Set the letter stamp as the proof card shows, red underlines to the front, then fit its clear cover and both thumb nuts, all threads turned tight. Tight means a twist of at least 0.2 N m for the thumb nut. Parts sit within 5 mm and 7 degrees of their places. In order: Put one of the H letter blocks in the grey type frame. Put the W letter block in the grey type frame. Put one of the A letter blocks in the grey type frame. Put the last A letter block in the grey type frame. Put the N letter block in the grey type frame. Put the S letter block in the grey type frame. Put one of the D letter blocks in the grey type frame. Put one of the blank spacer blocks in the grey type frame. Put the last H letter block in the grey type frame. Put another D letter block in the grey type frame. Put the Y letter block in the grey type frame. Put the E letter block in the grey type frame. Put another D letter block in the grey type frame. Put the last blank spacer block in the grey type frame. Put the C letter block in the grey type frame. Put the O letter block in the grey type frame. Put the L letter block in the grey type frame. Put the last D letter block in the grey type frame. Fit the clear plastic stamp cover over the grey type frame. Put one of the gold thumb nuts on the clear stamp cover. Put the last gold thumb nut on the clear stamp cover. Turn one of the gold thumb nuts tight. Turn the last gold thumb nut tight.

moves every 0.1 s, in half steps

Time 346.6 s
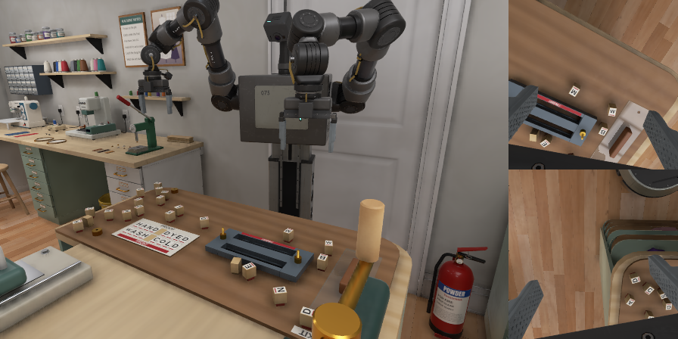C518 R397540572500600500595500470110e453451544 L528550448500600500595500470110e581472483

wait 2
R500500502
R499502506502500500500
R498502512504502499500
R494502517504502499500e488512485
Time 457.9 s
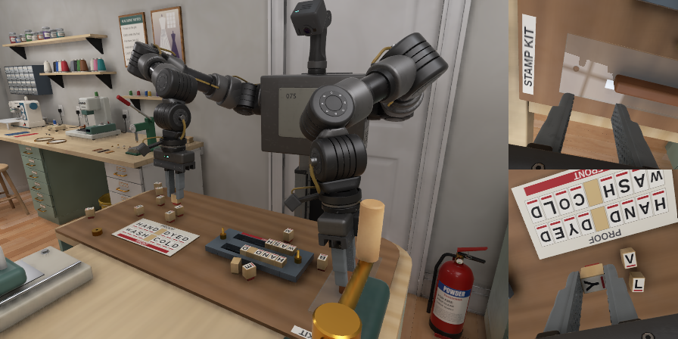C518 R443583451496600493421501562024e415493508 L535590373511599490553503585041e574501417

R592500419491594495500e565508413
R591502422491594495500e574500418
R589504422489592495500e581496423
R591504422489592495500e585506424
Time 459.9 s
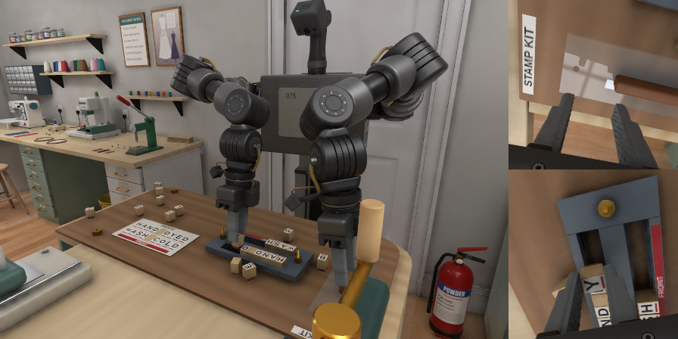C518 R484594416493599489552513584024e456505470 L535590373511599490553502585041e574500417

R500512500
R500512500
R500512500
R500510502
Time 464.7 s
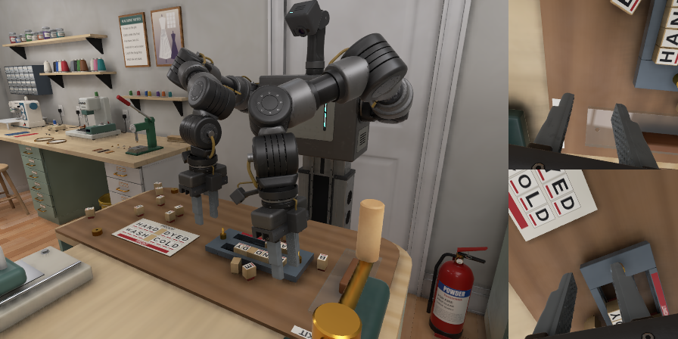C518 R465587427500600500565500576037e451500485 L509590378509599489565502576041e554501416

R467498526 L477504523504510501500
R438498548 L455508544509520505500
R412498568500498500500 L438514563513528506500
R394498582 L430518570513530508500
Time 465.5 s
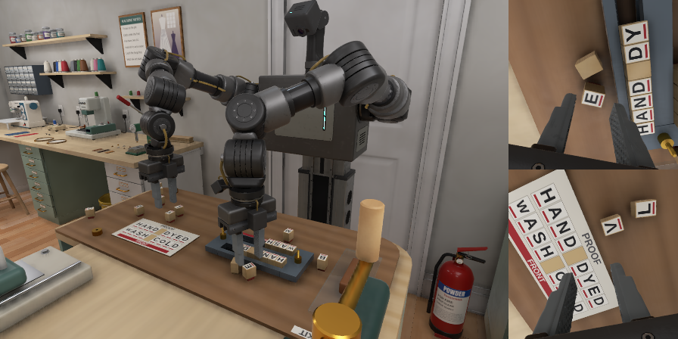C518 R431587454500600500564500577037e421497511 L491595396500600499584500555037e546504420

R394512584500498500500e440504584
R398524582e448512579
R412532570e460518562
R436534551 L500500500502500500500
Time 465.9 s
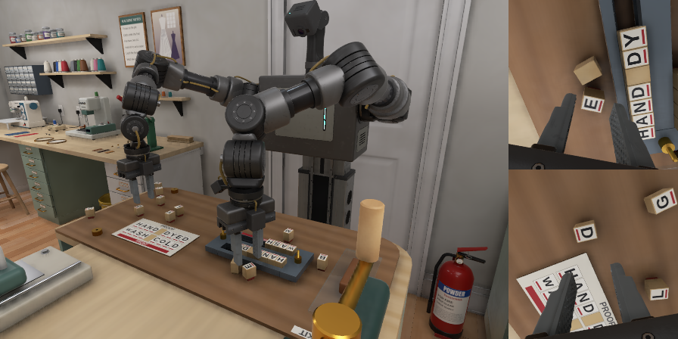C518 R411592470500600500563500577037e409499527 L491595397500600499584501554037e546504420

R461526529
R483516512
hold
L502500500
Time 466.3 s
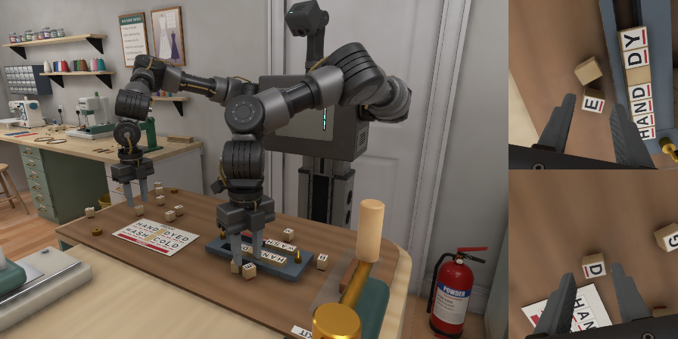C518 R406596474500600500563500577037e407501531 L490595396500600500584500554037e545504420

hold
hold
R500500500500498500500 L500512500
L502522500
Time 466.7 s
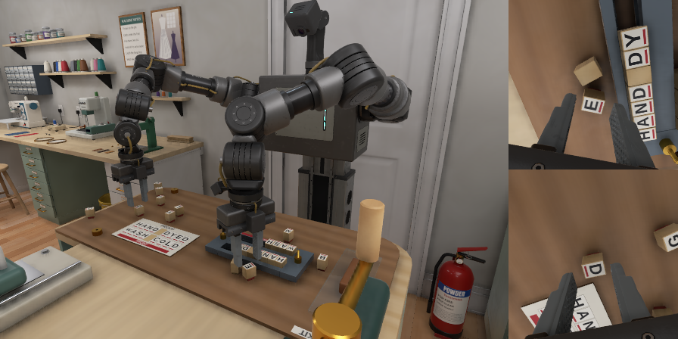C518 R406596474500600500563500578037e407501531 L491597397500600500584500554037e545505420

L502526500
L500522498
L500514500
L500506500500500500484
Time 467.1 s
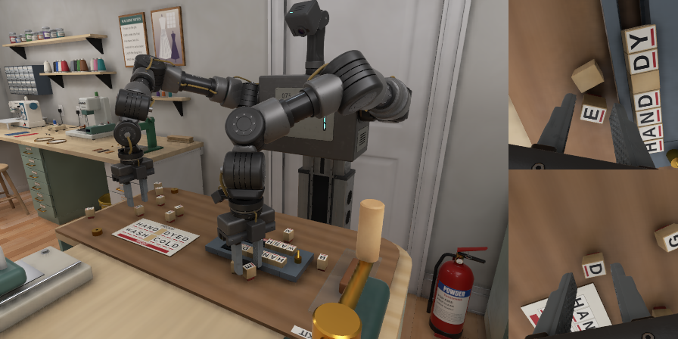C518 R406596474500600500563500578037e407501531 L491601396500600500584500554037e545508420

hold
hold
L502500500
hold
hold
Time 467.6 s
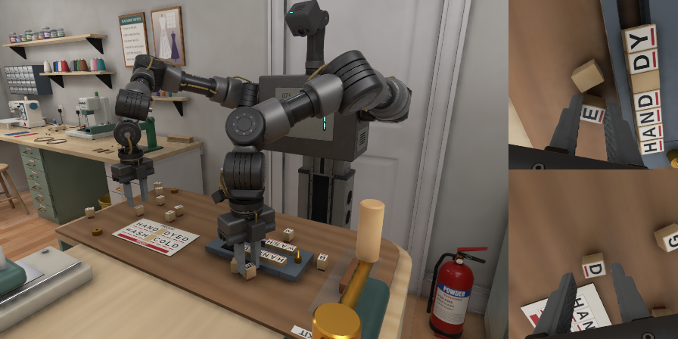C518 R406596474500600500563500578037e407501531 L491601396500600500584500554024e545508420

L500498500498500500496
L500488500
L500474502
L500456502500498500500
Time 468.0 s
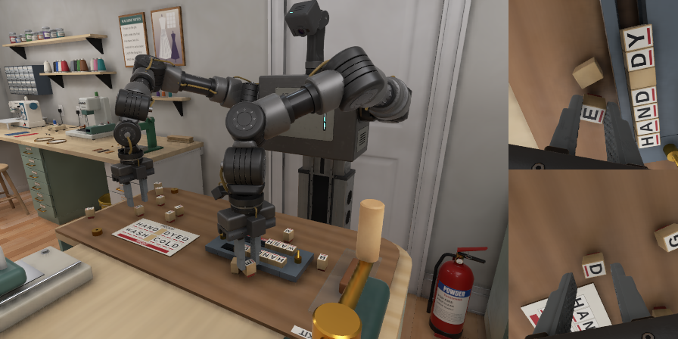C518 R406596474500600500563500578037e407501531 L491597396500600499584500554024e545506420

L497444506500496500500
L489454522498488502500
L479472543493476505500
L468490567489462509500
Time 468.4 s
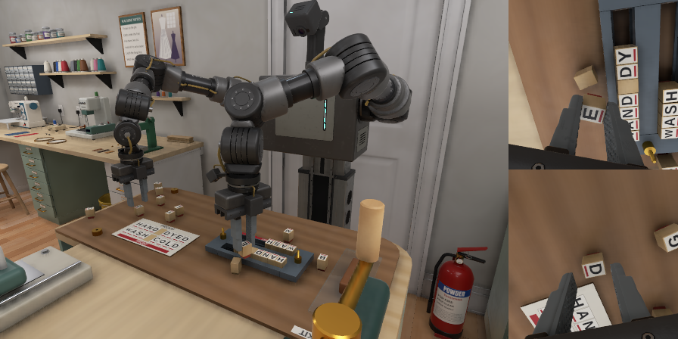C518 R406596474500600500563500578037e407501531 L488590402498600496577504564024e547500421

L460496582487452512500
L464504577489456511500
L470512564491464509500
L481514539495478507500
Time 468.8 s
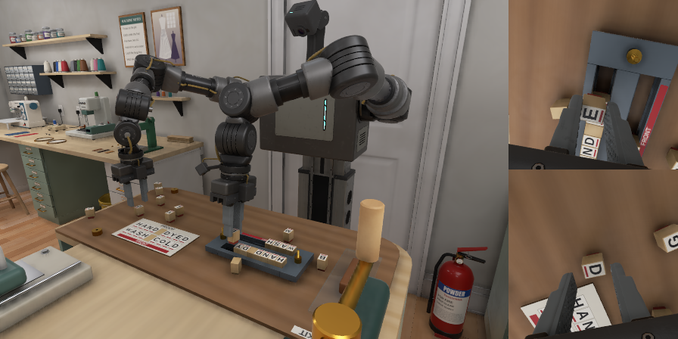C518 R406595474500600500563500578037e407501531 L482590415493599488557514581024e544501422

L490512519499488504500
hold
hold
hold
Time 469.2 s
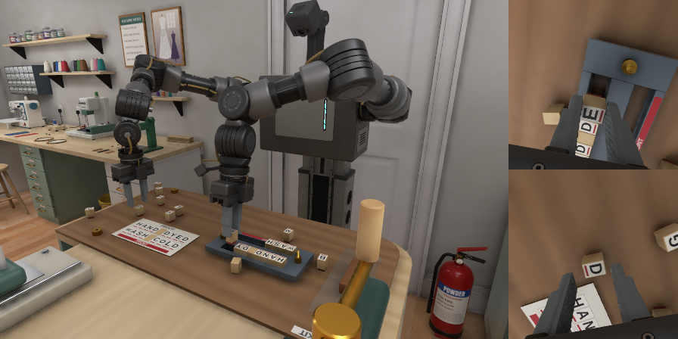C518 R406596474500600500563500578037e407501531 L480592418492599487552516584024e543502423

hold
L500500500
R502504500 L498504500498500500500
R502508502 L498510502498500502500
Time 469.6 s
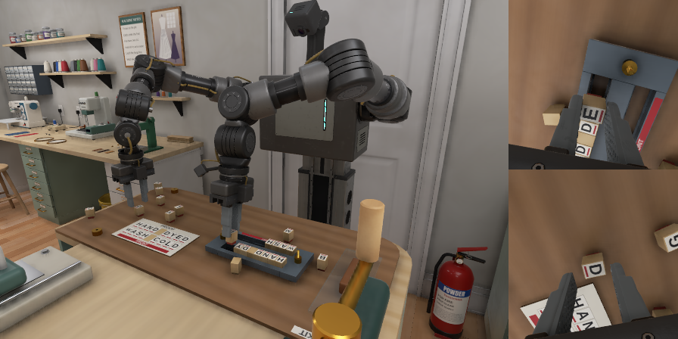C518 R406596474500600500563500578037e407502531 L480592418492599486552516584024e543502423

R502512502 L498512502498500502500
R500512502 L498512502498500502500
R502510500 L498512502
R502510500 L500512500
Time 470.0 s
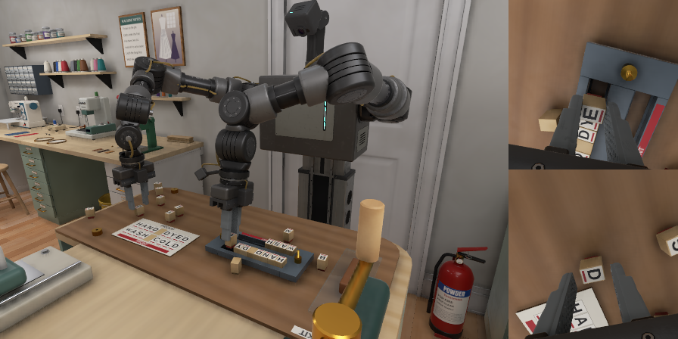C518 R406598474500600500563500578037e407503531 L480595418491598485552518583024e543504422

R502510500e496518499 L502510500
R500510500e496522497 L502510500
R500508500e498516496 L502508502
R500506500e498508500 L502506504
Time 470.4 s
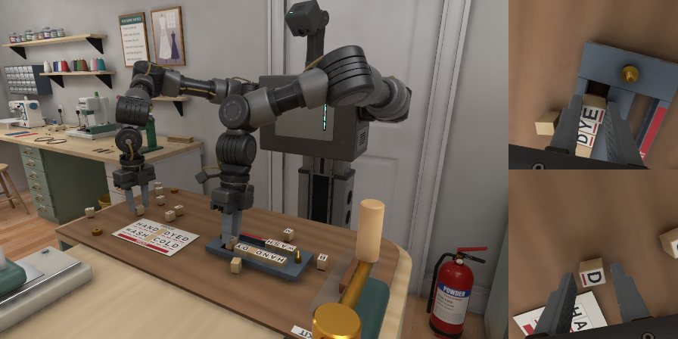C518 R406600474500600500563500578037e406506530 L480597418491598485552518583024e543505422

L502504504502500498500
R500500502500500500484 L502506500504500498500
L502510498509500495500
R500500500 L503510496515500492500
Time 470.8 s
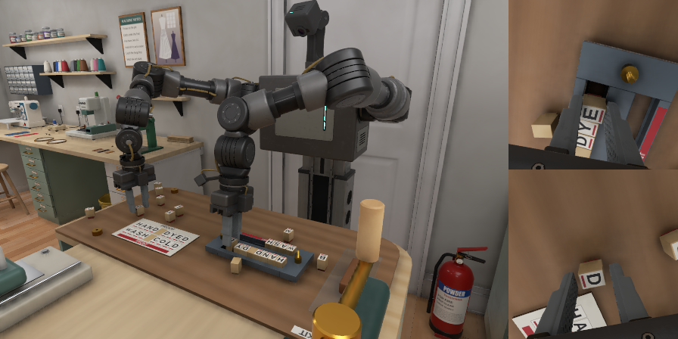C518 R406601474500600500563500578027e406507531 L480598418493599489552513584024e542506422

L503510496517500490500
L501506496513500492500
L500504498507500495513
R500500500500500500496 L500502498504500498500
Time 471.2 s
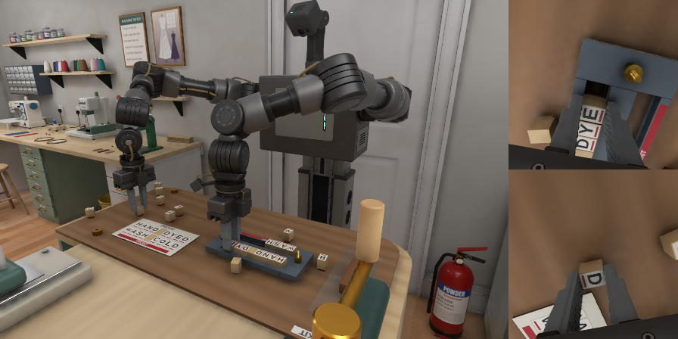C518 R406601474500600500563500578024e406507531 L480600417498600498553503585030e540508424

L502502500502500498500
L502500500
hold
hold
R502484500 L503488496
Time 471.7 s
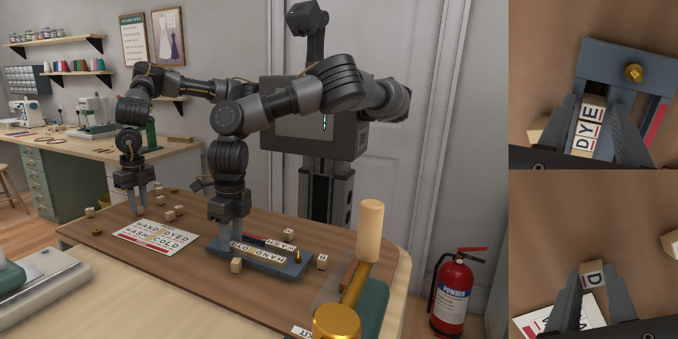C518 R406601474500600500563500578024e406507530 L481600417499600498553502585037e539509424

R502464500500498500500 L509474489500496500500
R511438493500488500500 L528464470500492500500
R522424485500472502500 L550464451500486500500
R544432468498446502500 L571472426502482500500
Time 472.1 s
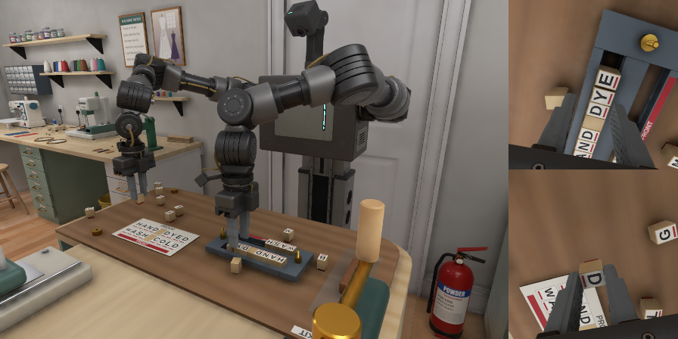C518 R409588472499600499552501586024e408500531 L487593410499600498547502588037e545505421

R561458454498424502500 L585480408502478500500
R570478447499408504500e538466451 L594486397502474500500
R571490444499404504500e541470446 L590490402502476500500
R573494444497404504500e543476446 L581492413502478500500
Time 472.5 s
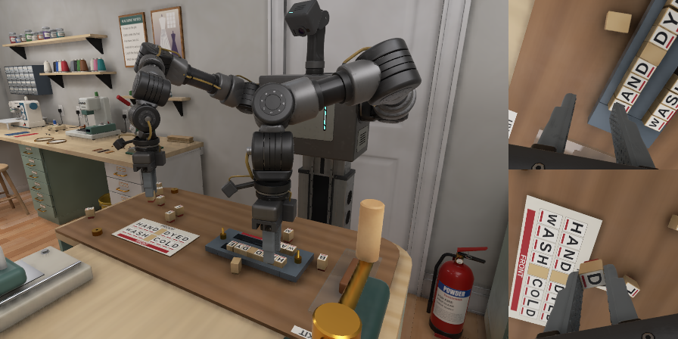C518 R423584461498600498490502600024e415493522 L505590390500600500532501595037e560503412

R576496446497402504500 L569492428500480500500
R576496446499402506500 L548496449500486500500
R573496444499404506500 L530498468500492498500
R573498442499402508500 L514500484
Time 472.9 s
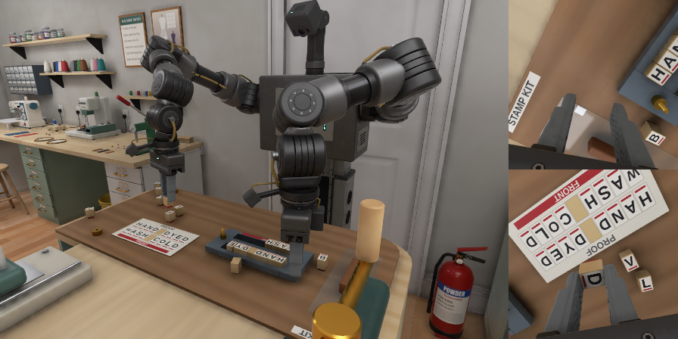C518 R438583450496600494429501571024e425490510 L514590381500600500523500597037e567503409

R573500444499402508500e562482448
R574502446499402508500e568482447
R575502444501402510500
R575502444501402510500
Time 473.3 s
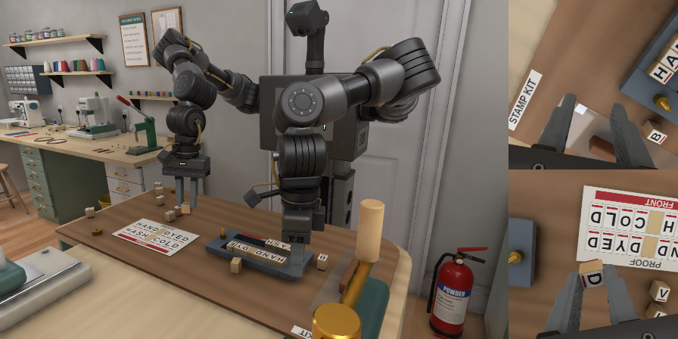C518 R453584438494600492401495509024e438486499 L515589380500600500523500597037e567503409

R575502442501400510500e565506453
R571504444502402512500e565508457
R572506446502404512500e571506458
R570506449502408512500e568512461 L500498500
